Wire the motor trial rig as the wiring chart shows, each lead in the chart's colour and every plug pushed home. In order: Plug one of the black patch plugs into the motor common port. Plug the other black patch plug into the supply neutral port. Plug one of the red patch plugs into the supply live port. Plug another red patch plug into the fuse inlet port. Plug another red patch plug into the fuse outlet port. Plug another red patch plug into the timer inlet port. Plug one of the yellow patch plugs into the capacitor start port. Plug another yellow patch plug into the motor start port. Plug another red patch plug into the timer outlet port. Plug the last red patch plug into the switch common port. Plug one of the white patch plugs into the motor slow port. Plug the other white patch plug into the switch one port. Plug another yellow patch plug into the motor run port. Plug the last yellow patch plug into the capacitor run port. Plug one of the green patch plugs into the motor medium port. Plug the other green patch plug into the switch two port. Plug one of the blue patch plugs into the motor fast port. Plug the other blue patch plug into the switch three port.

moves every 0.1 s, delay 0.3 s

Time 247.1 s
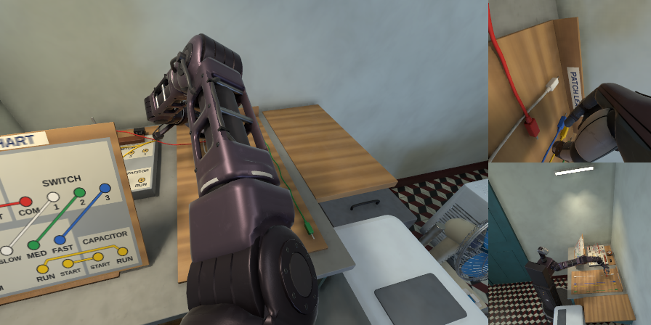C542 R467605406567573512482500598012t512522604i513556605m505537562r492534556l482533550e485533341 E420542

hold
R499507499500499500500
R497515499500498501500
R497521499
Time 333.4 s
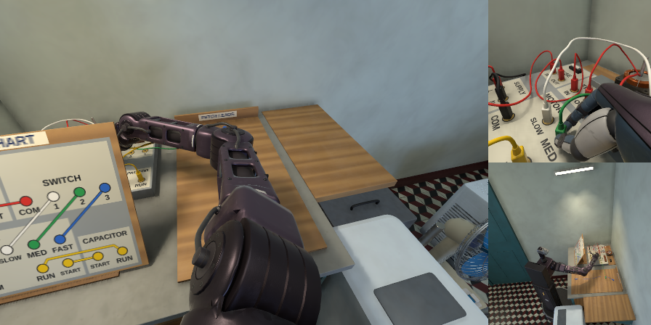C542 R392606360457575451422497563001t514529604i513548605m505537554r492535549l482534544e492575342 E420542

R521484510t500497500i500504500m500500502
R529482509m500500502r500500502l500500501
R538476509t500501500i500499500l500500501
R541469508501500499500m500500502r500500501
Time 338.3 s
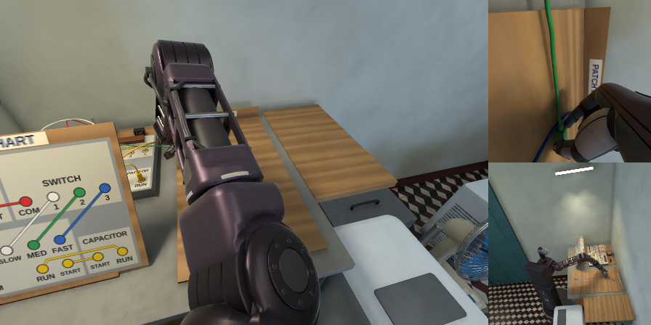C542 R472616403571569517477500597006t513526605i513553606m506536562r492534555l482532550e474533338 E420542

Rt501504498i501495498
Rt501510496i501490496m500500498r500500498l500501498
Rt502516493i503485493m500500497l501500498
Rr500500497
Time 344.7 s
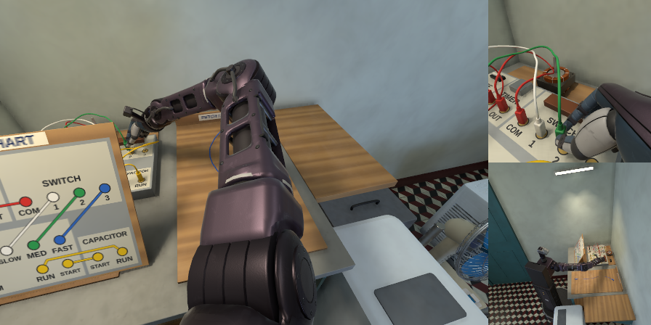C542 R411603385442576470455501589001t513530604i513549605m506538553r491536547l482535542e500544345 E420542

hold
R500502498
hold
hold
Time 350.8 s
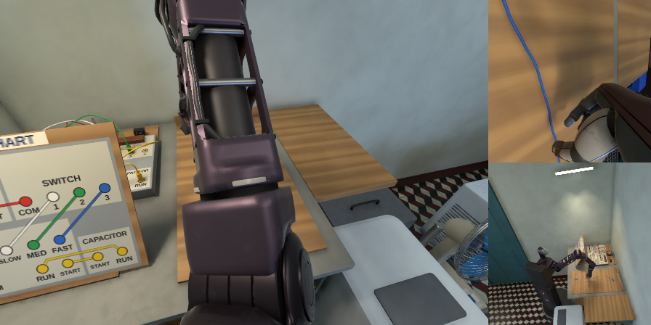C542 R487607344493574433585540536011t513522604i513557605m505536563r491533555l482533550e485509328 E420542

R507495462496507482500e485503498
R504494464496507482500
R501495469497507483500e485507500
R500497475498507485500e492509503
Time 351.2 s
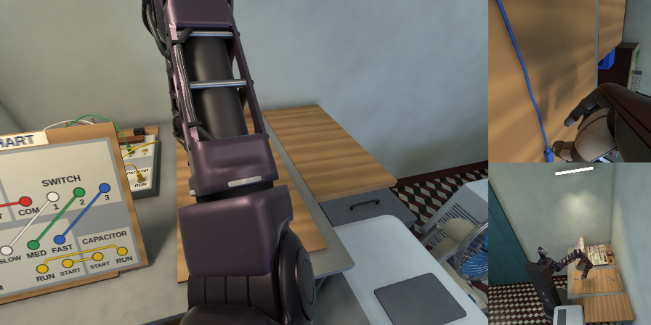C542 R491607329503570428595520524011t513522604i513557605m505536563r491533555l482533550e481509328 E420542

R500499485499504490500e497507504
R500499494499502496500e500504503
hold
hold
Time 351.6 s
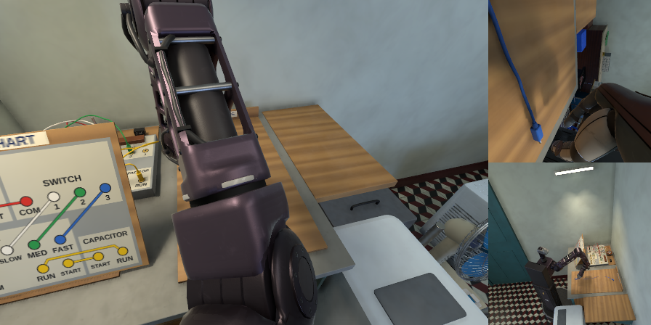C542 R492605319511566426599500515011t513522604i513557605m505536563r491533555l482533550e477511328 E420542

hold
hold
hold
R500501500
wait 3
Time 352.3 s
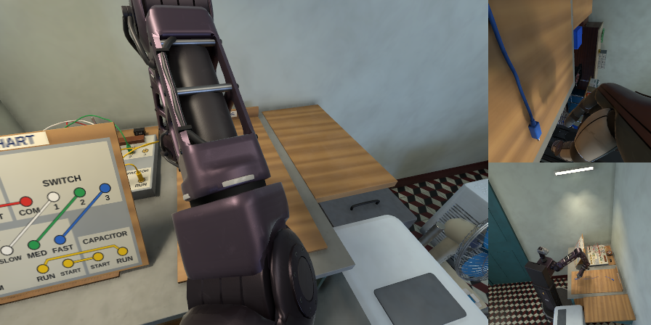C542 R492605319511566425599500515011t513522604i513557605m505536563r491533555l482533550e477512328 E420542

R501507496
R503514493
R503519493500499501500
R502520494
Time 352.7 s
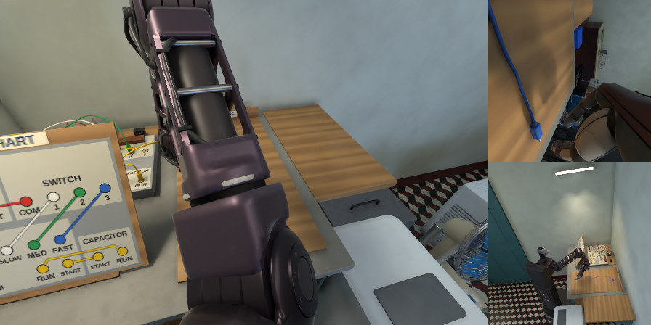C542 R492606319511566426599500515011t513522604i513557605m505536563r491533555l482533550e477513329 E420542

R501516496
R501511496
R501506498
R500503498
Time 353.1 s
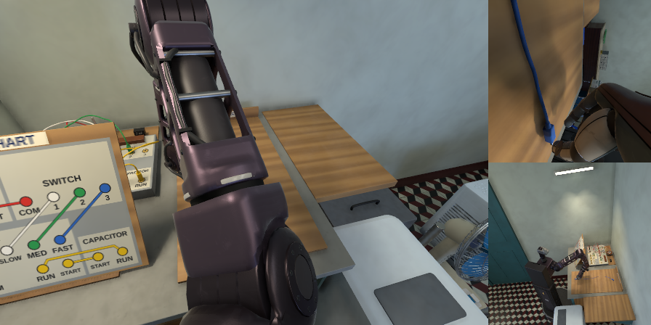C542 R493613316511566425599501516011t513522604i513557605m505536563r491533555l482533550e476519332 E420542

hold
hold
Rt500505500i501494500
hold
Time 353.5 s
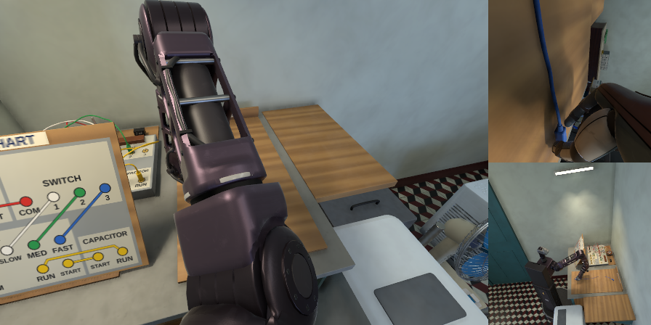C542 R493616316511566425599501516011t513522604i513557605m505536563r491533555l482533550e476520333 E420542

Rt500505500
Rt500505500i500494500
Rt500504500i500495500
Rt500503500
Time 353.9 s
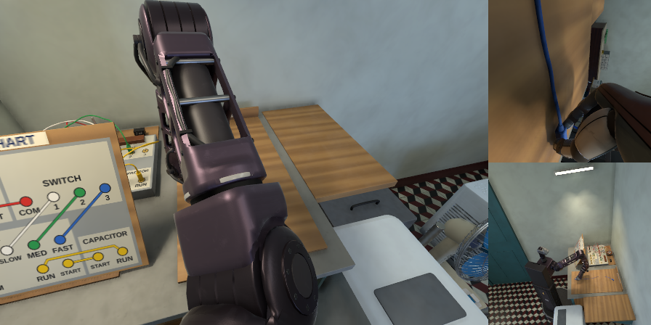C542 R493616316511566425599501515004t513527605i513551606m505536563r491533555l482533550e476520333 E420542

Rt500505498i501494498m500500499
Rt501511496i502489495m500500498r500500498l501500498
Rt502516494i503485493m500500497
Rr500500497
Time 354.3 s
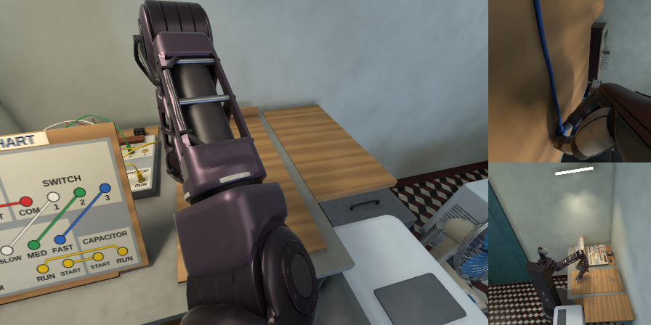C542 R493616316511566425599501515002t513528605i513549606m505536563r491533555l482533550e476520333 E420542

Rm500500497l501500498
Rm500500497r500500498
Rr500500498l500500498
Rm500500497r500500498l500500498
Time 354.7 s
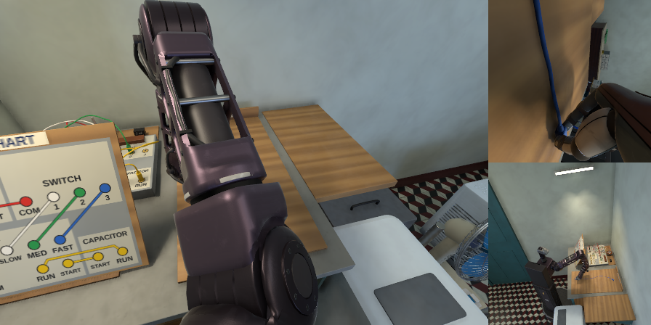C542 R493616316511566425599501515001t513529604i514548605m505536559r492533552l483533547e476520333 E420542

R500497499
R500492499i502486495m500500497r500500498l500500498e498493495
R499484502500498503500
R496476507500495510500
R494473510500493516500i501485494m500501499r500501498l500501499
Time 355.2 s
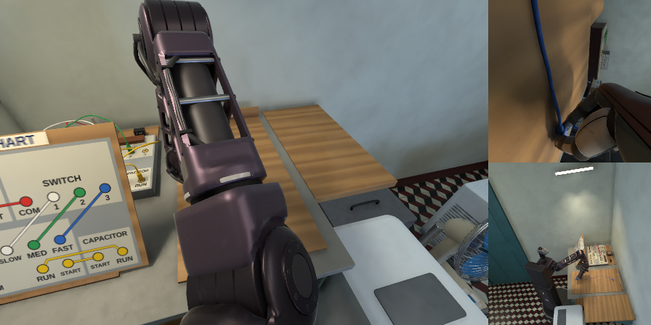C542 R493615316511566426599501515001t513529604i514548605m506536555r492533550l482533545e475519332 E420542

R493473512501492518500e540471491
R492475514501491518500
R492478515501491518500
R490480516501491518500
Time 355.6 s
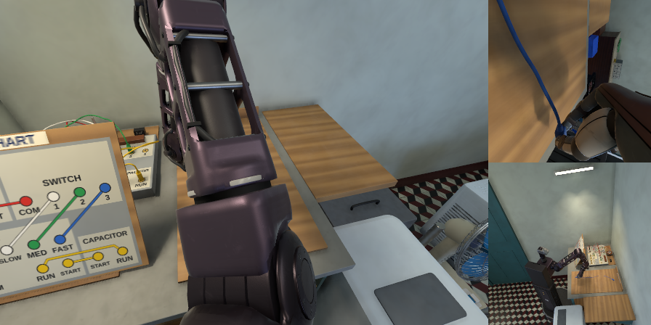C542 R491605320505568427595519524001t512529604i513548605m506537554r492534548l482534544e485507327 E420542

R489482517501492519500
R489484518502492518500m500501499r500501499l500501499
R489485519502492518500
R488485519503492518500
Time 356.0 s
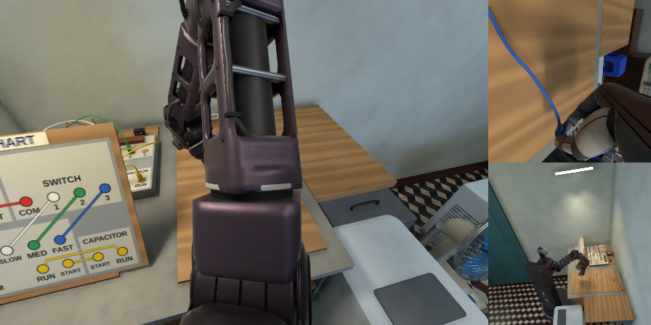C542 R487596327496569428584542535000t513530604i513548605m506537553r492534548l482534543e499500324 E420542

R488485518503493519500
R488485518503493519500r499501500e525502497
R488486519504493518500e524505498
R486486519504493518500e523508500
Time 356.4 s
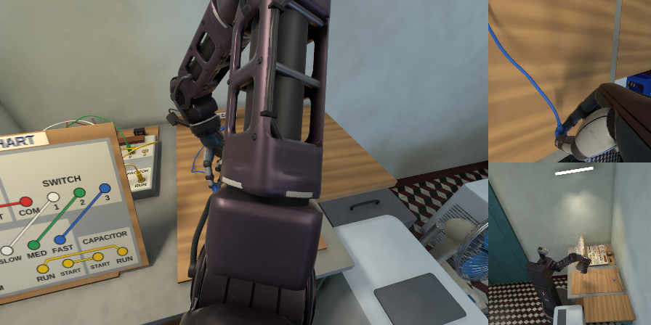C542 R482590335485569429565560546001t513529604i513548605m506538553r492535547l482535543e511500321 E420542

R486487518504493519500e523510502
R484487518505493519500e522511503
R483488517506493518500
R481489517506494518500
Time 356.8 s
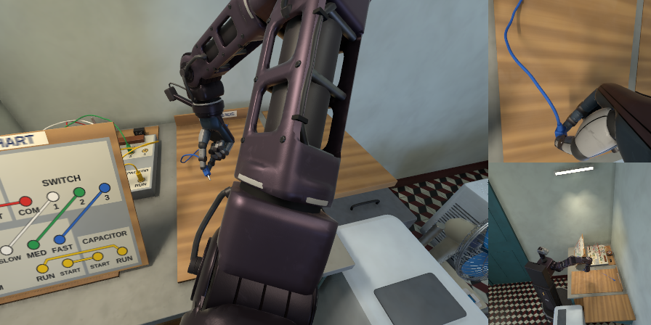C542 R476584343475567431542572555002t513529604i513548605m506538553r491536547l481535543e521502321 E420542

R479490517506494518500
R478491517506494518500
R476491517507493518500
R475491517508494518500
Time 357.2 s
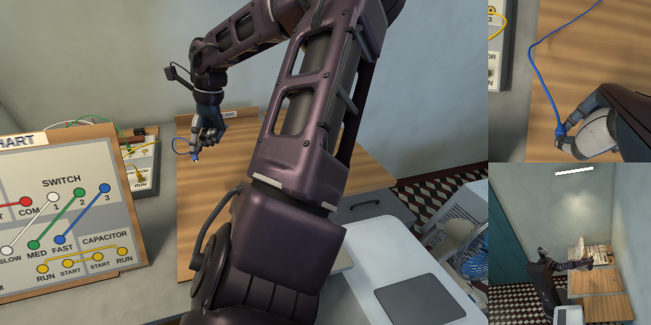C542 R468580351464565433518575563002t513529604i513548605m506538553r491536547l481535543e528508323 E420542

R473491518508494518500
R472491518509494518500
R471491518510494517500
R470491518510494516500
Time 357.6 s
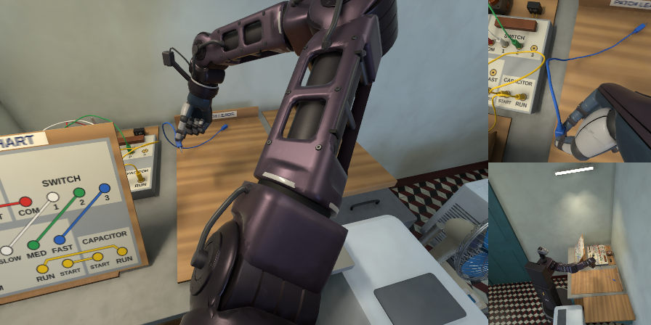C542 R458576358454561436493570571002t513529604i513548605m506538553r491536547l481535543e531516328 E420542

R467492517511493516500
R464496514512493515500
R461499510513493514500
R456503504514492512500
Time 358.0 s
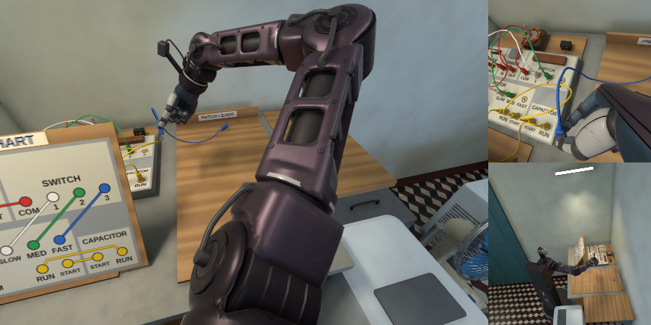C542 R446573366446558439471555578002t512529604i513548605m506538553r491536547l481535543e530525333 E420542

R452507499515492511500
R448511495515491509500
R444514493516490507500
R446519492516489505500
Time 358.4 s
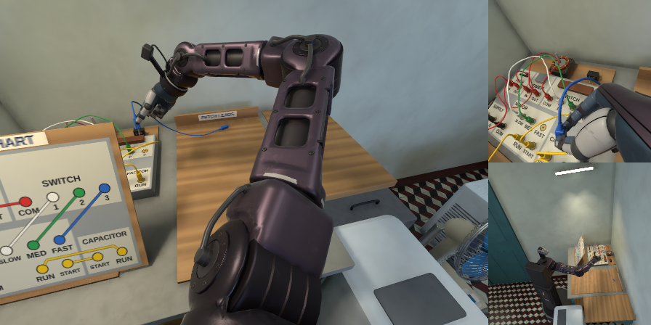C542 R429574369443560444454533582002t512529604i513548605m506538553r491536547l481535543e523535340 E420542

R453526493515489503500
R465532494514489500500
R480535496512491498500e476542500
R492533497508493498500
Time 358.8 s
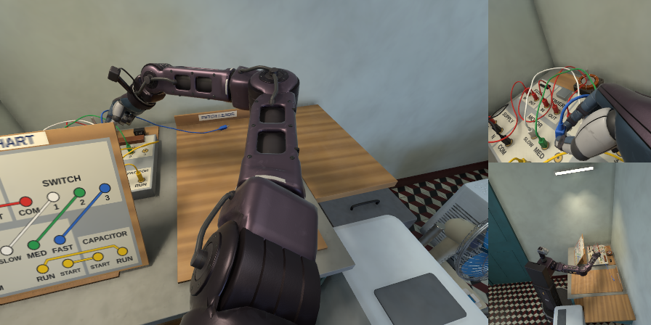C542 R408582367447567449439511578002t512529604i513548605m506538553r491536547l481535543e508553345 E420542

R498530497505496499500t503516494i502486494r500501500
R500520498
R500510498
Rt502516494i503485494
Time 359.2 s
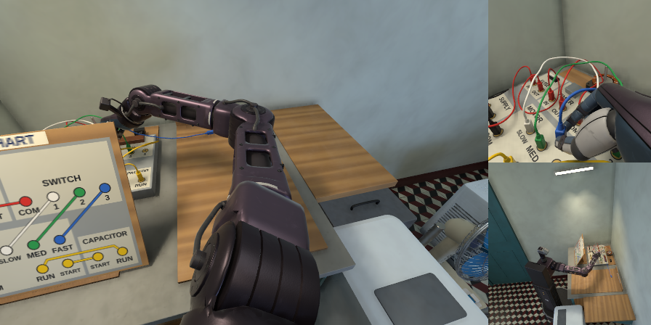C542 R403595366453574452431504572002t512529604i513548605m506538553r491536547l481535543e502565345 E420542

hold
hold
hold
hold
